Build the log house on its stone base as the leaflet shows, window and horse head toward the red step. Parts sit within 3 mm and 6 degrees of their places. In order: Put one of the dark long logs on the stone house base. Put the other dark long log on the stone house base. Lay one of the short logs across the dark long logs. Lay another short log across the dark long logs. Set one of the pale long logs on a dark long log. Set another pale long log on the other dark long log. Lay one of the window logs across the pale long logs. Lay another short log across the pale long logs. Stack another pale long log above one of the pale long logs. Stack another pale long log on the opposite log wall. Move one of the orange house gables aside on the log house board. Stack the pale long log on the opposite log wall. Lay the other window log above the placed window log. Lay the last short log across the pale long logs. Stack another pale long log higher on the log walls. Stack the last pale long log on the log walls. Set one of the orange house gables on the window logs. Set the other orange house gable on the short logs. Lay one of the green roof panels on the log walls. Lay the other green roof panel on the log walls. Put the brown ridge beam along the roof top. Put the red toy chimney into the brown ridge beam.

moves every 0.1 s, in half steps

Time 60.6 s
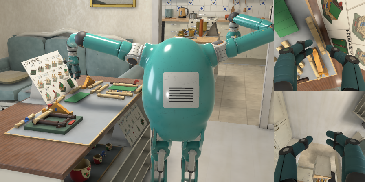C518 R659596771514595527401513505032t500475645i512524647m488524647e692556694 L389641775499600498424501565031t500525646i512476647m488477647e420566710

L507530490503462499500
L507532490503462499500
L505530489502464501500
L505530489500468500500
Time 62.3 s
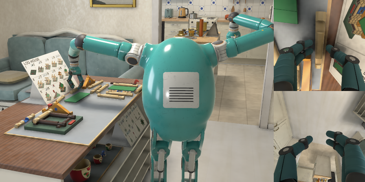C518 R659596771514595527401513505032t500475645i512524647m488524647e692556694 L391658774500600499404500529031t500525646i512476647m488477647e419571712

L500514500
L500508500
hold
hold
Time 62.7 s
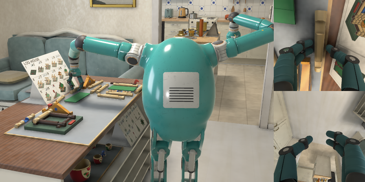C518 R659596771514595527401513505032t500475645i512524647m488524647e692556694 L391661774500600499404500529031t500525646i512476647m488477647e419572712

hold
Lt500494500i500506500m500505500
hold
Li500506500m500505500
Lt500494500i500506500m500505500
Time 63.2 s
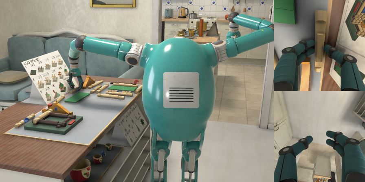C518 R659596771514595527401513505032t500475645i512524647m488524647e692556694 L391660774500600499404500529021t500519646i512481647m488481647e419572712

Lt500494500i500506500m500505500
Lt500499499i500502499m500501499
Lt500495498i500505498m500504499
Lt500491496i500508496m500507497
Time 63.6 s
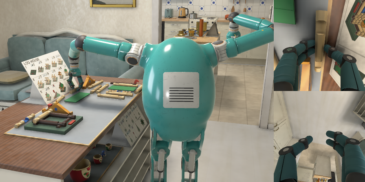C518 R659596771514595527401513505032t500475645i512524647m488524647e692556694 L391660774500600499404500529019t500518646i512483647m488482647e419572712

Lt500488495i500509496m500508497
hold
L500494500i500509497m500508497
L500484500t500489496
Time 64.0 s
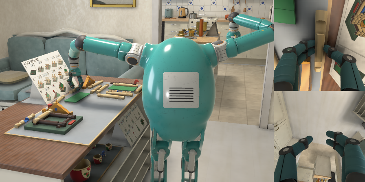C518 R659596771514595527401513505032t500475645i512524647m488524647e692556694 L391660774500600499404500529017t500517645i512483646m488483646e419571712

L500468500
L500450500
L500436500
L501428498
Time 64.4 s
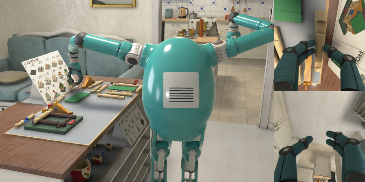C518 R659596771514595527401513505032t500475645i512524647m488524647e692556694 L391648774499600499404500529017t500517645i512483646m488483646e419567710

L500430500
L500444500
L500466500
hold
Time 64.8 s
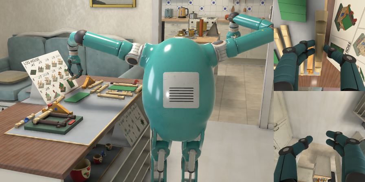C518 R659596771514595527401513505032t500475645i512524647m488524647e692556694 L391638774499600499404500529017t500517645i512483646m488483646e420563707

hold
L500500500
hold
B499501504
B494502517
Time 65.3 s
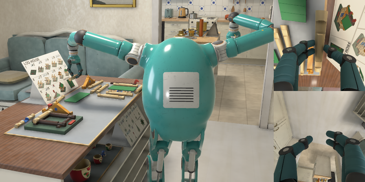C518 R659596771514595527401513505032t500475645i512524647m488524647e691556695 L391638773500600499404500529017t500517645i512483646m488483646e420563707

B487504534
B481507549
B477508559
B475509565
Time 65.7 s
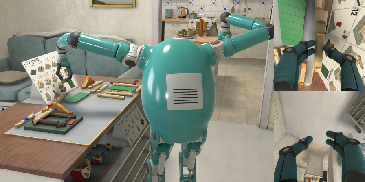C518 R642596777510595529401513491032t500475645i512524647m488524647e685556705 L376638743500600499401500516017t500517645i512483646m488483646e414563681

B475509565
B477508559
B482506549
B487504535
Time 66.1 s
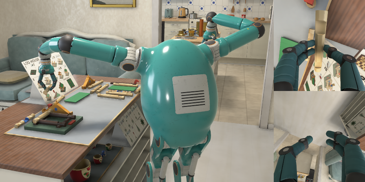C518 R619596780505595530404513474032t500475645i512524647m488524647e673556718 L363638699500600499400500498017t500517645i512483646m488483646e411563646

B494502517
B497502510
B495505519
B489510536
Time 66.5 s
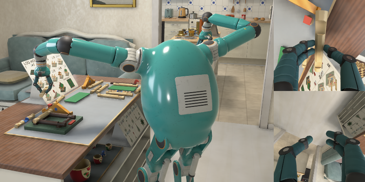C518 R612596782503595530406513469032t500475645i512524647m488524647e669556722 L361638687500600499400500492017t500517645i512483646m488483646e412563635

B483514552
B479517562
B478517565
B479517563
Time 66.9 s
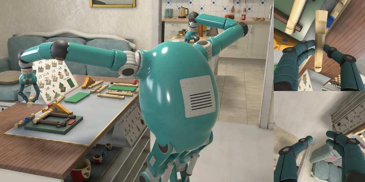C518 R585596780498595531413513453032t500475645i512524647m488524647e652556732 L354638643500600499403500475017t500517645i512483646m488483646e414563601

B482514555
B486511543
B492507526
hold
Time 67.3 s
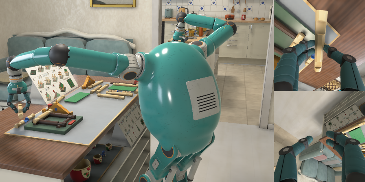C518 R566596775494595530420514442032t500475645i512524647m488524647e639556737 L355638609500600499407500463017t500517645i512483646m488483646e419563576

hold
hold
hold
hold
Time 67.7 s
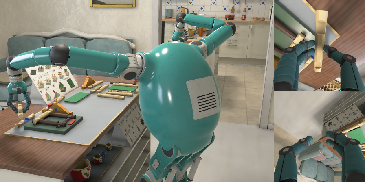C518 R566596776494595530420513442032t500475645i512524647m488524647e639556737 L355638610500600499407500463017t500517645i512483646m488483646e419563577

hold
hold
L516496503500506500500
L537494507500514500500
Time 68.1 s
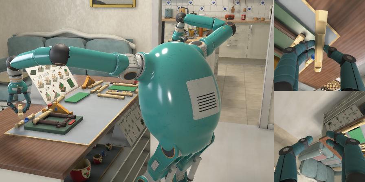C518 R566596776494595530420513442032t500475645i512524647m488524647e639556737 L356638610501600499407500464017t500517645i512483646m488483646e420562576

L555496511500520500500
L568502515500524500500
L581506517500530500500
L589510518501534498500
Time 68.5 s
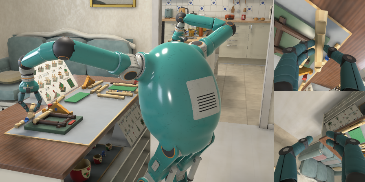C518 R566596776494595530420513442032t500475645i512524647m488524647e639556737 L370638613500600499402499482017t500517645i512483646m488483646e426554571

L591512519503534499500
L591514519503534499500
L591516518501534498500
L587516518501532498500
